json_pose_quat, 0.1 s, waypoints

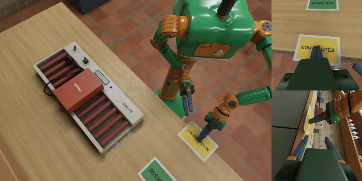R 322 -44 44, 100 8 -2, 2 1 100, 60. L 442 11 7, 55 -37 -75, -57 -82 -1, 0. Camera 636 -312 892, -43 1 -90, -5 100 4
{"right": {"position": [0.322, -0.044, 0.044], "rotation": [0.477, 0.484, 0.524, 0.513], "gripper": 0.060}, "left": {"position": [0.442, 0.011, 0.007], "rotation": [0.101, 0.894, -0.278, 0.337], "gripper": 0.000}}

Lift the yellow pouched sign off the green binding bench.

{"right": {"position": [0.360, -0.127, 0.088], "rotation": [0.515, 0.518, 0.483, 0.482]}, "left": {"position": [0.452, 0.000, 0.007], "rotation": [0.096, 0.895, -0.279, 0.336], "gripper": 0.005}}
